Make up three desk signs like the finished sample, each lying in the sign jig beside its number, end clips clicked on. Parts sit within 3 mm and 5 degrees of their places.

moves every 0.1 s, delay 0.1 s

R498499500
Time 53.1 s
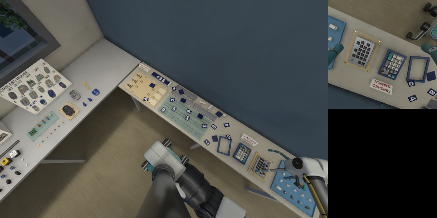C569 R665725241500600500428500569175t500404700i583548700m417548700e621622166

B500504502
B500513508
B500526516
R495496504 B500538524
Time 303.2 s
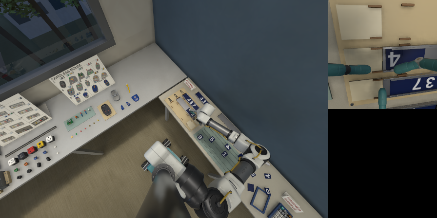C569 R574783341498598519492481598045t500471668i525515668m475515667e621686255

R546491435496514502500e530486436
R546492435496515502500e526485435
R545493435496516502500e521486433
R545494435496517502500e517486432
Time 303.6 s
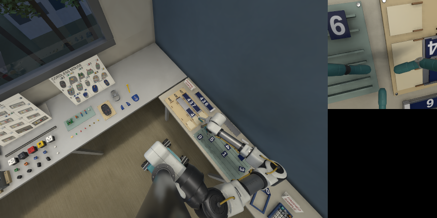C569 R589781320498599516508484598045t500471668i525515668m475515667e631682235

R545496435495518502500e512487433
R546497435495519502500e508486432
R546498435495520501500e504485433
R546498434495520501500e500485434
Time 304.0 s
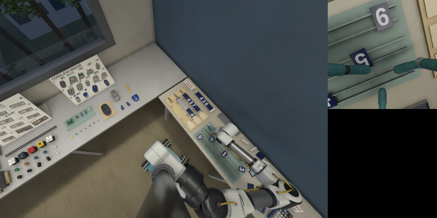C569 R604780300498599512528489595045t500471668i525515668m475515667e635678213

R546500434495520501500e497484436
R546500434495519501500e494483438
R546501435496519501500
R546502435496518500500
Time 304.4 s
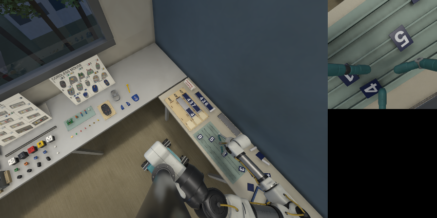C569 R619780278499600507548494587045t500471668i525515668m475515667e635673193

R546503435496518500500
R546505435496516500500
R546506435496515500500
R546508435497514500500
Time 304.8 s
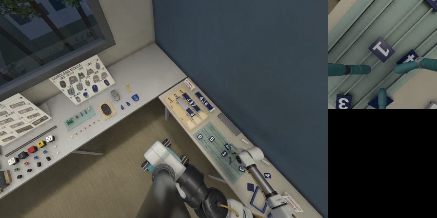C569 R636782255499600503566498575045t500471668i525515668m475515667e629667172

R545509436497513499500
R538509445497510499500
R530509457498507499500
R517506474
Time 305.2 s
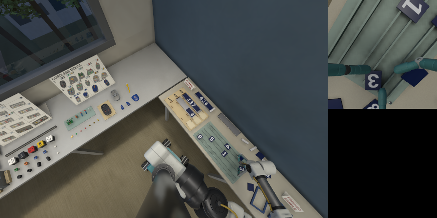C569 R648785238500600500574500567045t500471668i525515668m475515667e625665164

R508503487
hold
hold
hold
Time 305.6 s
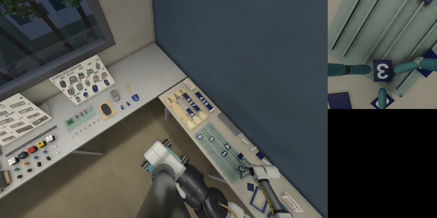C569 R652786233500600500575500566045t500471668i525515668m475515667e624664161

R498504500500500500500e503499505
R498510501500500501500
R499513501
R499512501
R499508500
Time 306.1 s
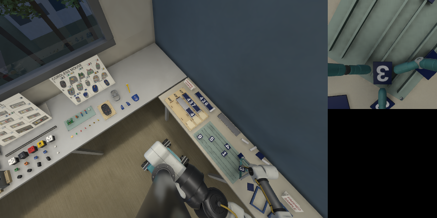C569 R652789234499600500575501566045t500471668i525515668m475515667e625664163

R498504500
hold
hold
R499499500
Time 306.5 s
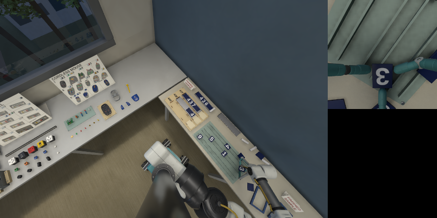C569 R652792234499600500575501566045t500471668i525515668m475515667e625665164

Rt500503500i497498500m502499501
Rt500505500i496497500m504498501
Rt500505500i495497500m504497500
Rt500501499i499499499m501499499
Rt500503498i496498498m503498498
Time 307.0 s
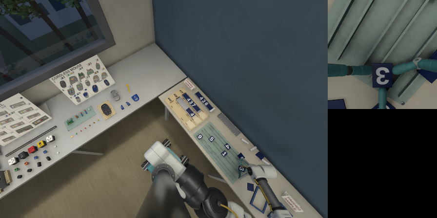C569 R652792234499600500575501566039t500474668i522513668m477513668e625665164

Rt500504498i495497497m505497497
hold
Rm504498499
hold
Rt500503499i495497498m504498499
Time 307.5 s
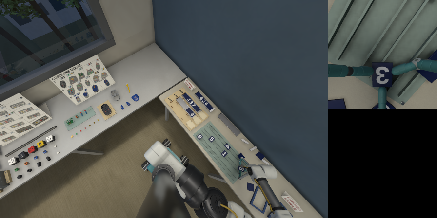C569 R652791234499600500575501566036t500476666i521513667m479512666e625665164

R498497500
R498494500
R499489500
R499484500
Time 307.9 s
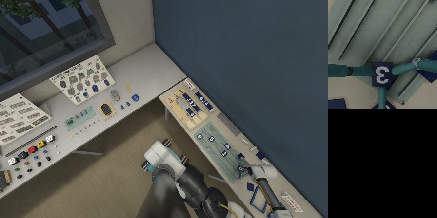C569 R652791233499600500575501566035t500476666i521513667m479512667e625665163

R499481500
R498484500
hold
hold
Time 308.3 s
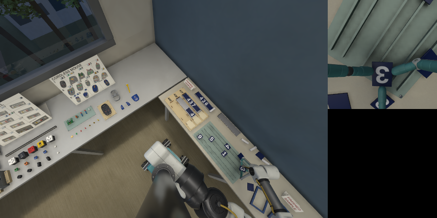C569 R652786234499600500576501566035t500476666i521513667m479512667e624663161

hold
hold
R489495513500498500500
R479491526500496500500
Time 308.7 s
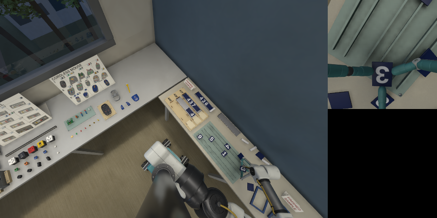C569 R652785234499600500575501566035t500476666i521513667m479512667e624663161

R466489543500492499500
R458490553500489499500
R452492560500486499500e517512538
R450493563500484499500e518513545
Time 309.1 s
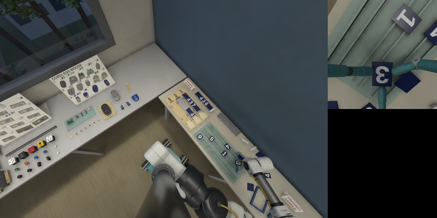C569 R642783247500600500569500572035t500476666i521513667m479512667e627665166

R450494564500483499500e518513551
R449496563500481499500
R450497563500480499500
R449498563500479499500
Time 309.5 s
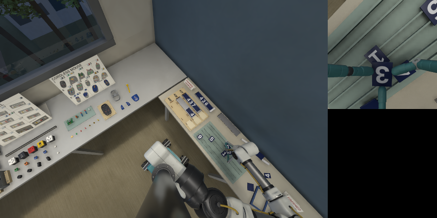C569 R626781267501600499554500584035t500476666i521513667m479512667e633670182

R449499563500479499500e507517567
R449501563500479499500e504514570
R450502563500478498500e500512573
R450503563500479498500i496496498
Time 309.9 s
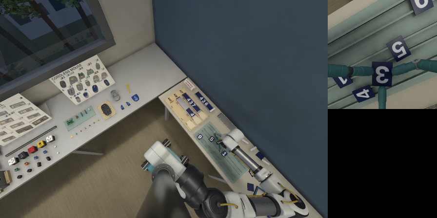C569 R610782287502600499533500594035t500476666i521513667m479512667e636675204

R450504563500479498500
R450504563500480499500
R450506563500481499500e479512573
R449507563500482499500e474511573
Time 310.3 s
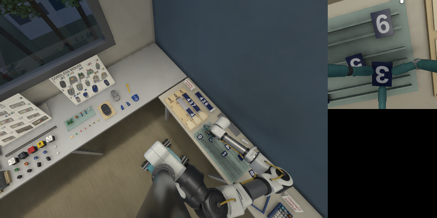C569 R595783307504600500510500599035t500476667i521512667m480511667e633680228

R450509562500484499500e469510571
R451510560500486499500
R458510551500489499500
R467510540500492499500
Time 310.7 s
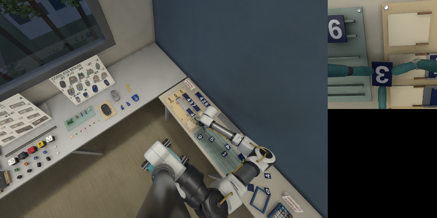C569 R580787327505600499492501600035t500476667i521512667m480511667e624684251

R480507525
hold
R496500504i497497499m502499499
Rt500502499i498498499
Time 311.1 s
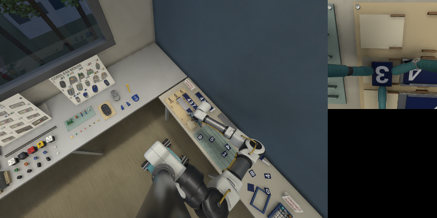C569 R574789334506600499487501599035t500476667i521512667m480511667e617686261

hold
hold
R499502500501500497500
R500504501503500494500
R499505500
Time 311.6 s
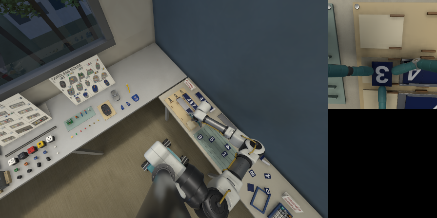C569 R574789335507600500487501599035t500476667i521512667m480511667e616687262

R499504500
R498502499
R498501499
R498501499498500502500
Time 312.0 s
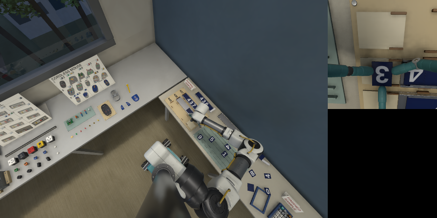C569 R574791335511599502487499599035t500476667i521512667m480511667e615688262

R498501500496500504500m501499499
Rt500501500i499499500m501500500
Rt500499500i501500500m499500500
Rt500498500i501501500m499501500
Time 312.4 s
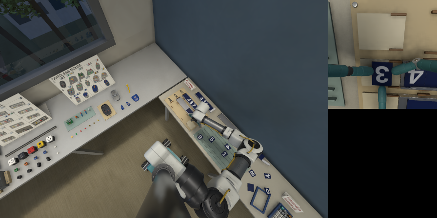C569 R574791335508600499487502599035t500476667i521512667m480511667e615688263

Rt500498500i502501500m498501500
Rt500497500i503502500m497502500
Ri503502500
Ri503502501
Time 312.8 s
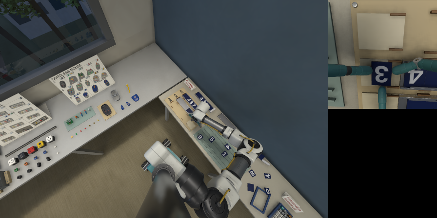C569 R574791335507600499487502599040t500473667i523513667m478513667e615688263

hold
R499497499i502501501
R499496500501500501500
R503495501506500503500i502501501
R507496503511500505500i500499500m499501500
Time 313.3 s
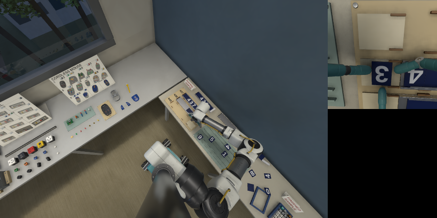C569 R574791334507600499487502599044t500472667i526515668m476514667e615688262

R510497503515500507500t500499501i499499500e521502465
R509497505516500507500m499501501
R503498510512500506500
R494499515
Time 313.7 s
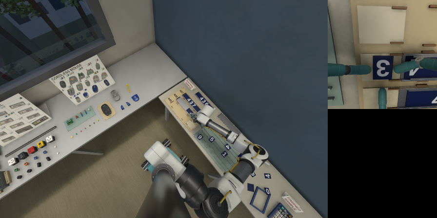C569 R576790337501599512487488598045t500471667i526514668m475515667e621688253

R488499519
R486499519501500500500
R491499513
hold
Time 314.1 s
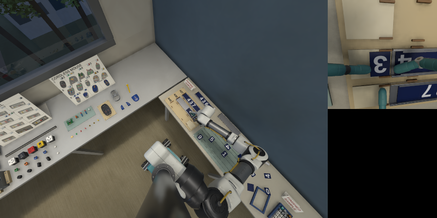C569 R574790342497598518488482598046t500471668i526514668m475515668e620690254

hold
hold
hold
R492499505
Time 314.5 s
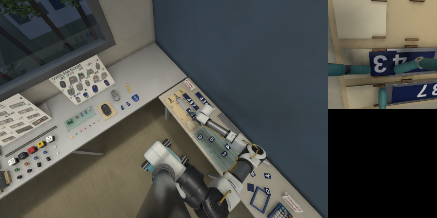C569 R573790344498598518488481598046t500471668i526514668m475515668e619690255

R486499511501499500500
R482499517
R482499519
R487499515
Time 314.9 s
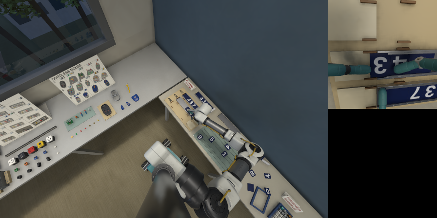C569 R569790347497598519487481597046t500471668i526514668m475515668e617691258

hold
hold
hold
hold
R500496499
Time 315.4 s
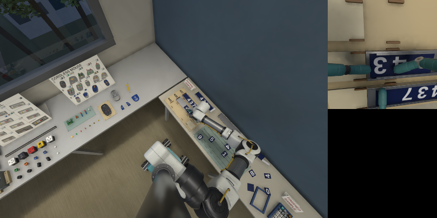C569 R567790350497598519487481597046t500471668i526514668m475515668e614692261

R500494498e504494499
R500489498
R501487497
R509485487
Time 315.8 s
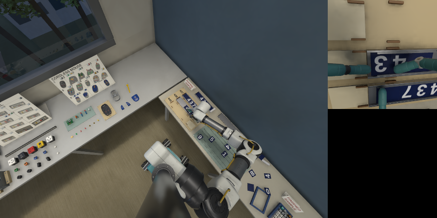C569 R567788350497598519487480597046t500471668i526514668m475515668e615690261

R521485474499499500500
R535486458499498499500
R545487447498497499500e535482448
R550490439498497499500e536479439
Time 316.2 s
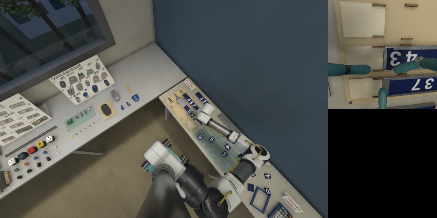C569 R575783341498598519486481597046t500471668i526514668m475515668e621687254

R552491437497496499500
R552493436497496499500
R552494437496495499500
R552495436496495499500e518478435
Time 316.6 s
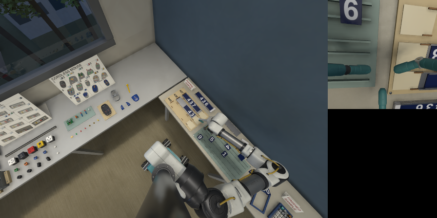C569 R594781319498599516481484597046t500471668i525514668m475515668e633679229

R553496436496494498500e514477435
R553497436496494498500e510477435
R552498437496494499500e505480437
R552499437496495499500e501482438
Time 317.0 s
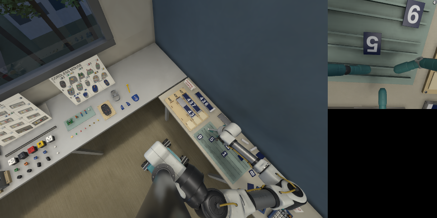C569 R609780301499599513475487596046t500471668i525514668m475515668e636674214

R552500437496494499500e498482441
R552501436496494499500
R553502436496494498500
R553503436496495499500
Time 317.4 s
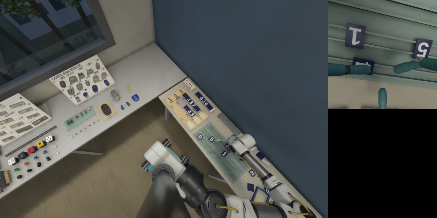C569 R626780280499600509469491595046t500471668i525514668m475515668e636668195

R553503437496495499500
R553504437496495499500e488489459
R553505437497495499500e488490464
R552507436497495499500e488492468
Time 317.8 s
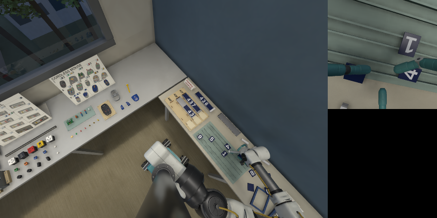C569 R644782260499600505463495593046t500471668i525514668m475515668e633664179

R552508436497495499500e488494471
R552509437497496499500e490495477
R551511438497496499500
R544511447
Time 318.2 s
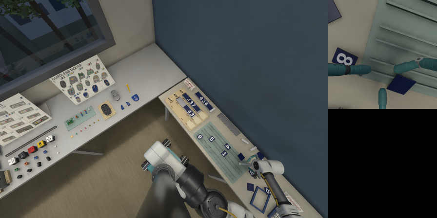C569 R661785240499600502458498591046t500471668i526514668m475515668e629662169

R533511458498498499500
R520507474
R509503488
R502500497500500499500
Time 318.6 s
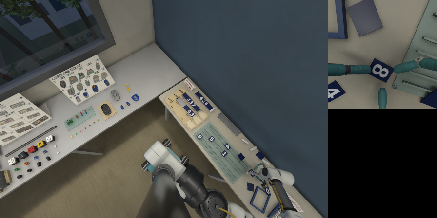C569 R672789227499600500456499590046t500471668i525514668m475515668e627662166

hold
hold
hold
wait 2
R498498500
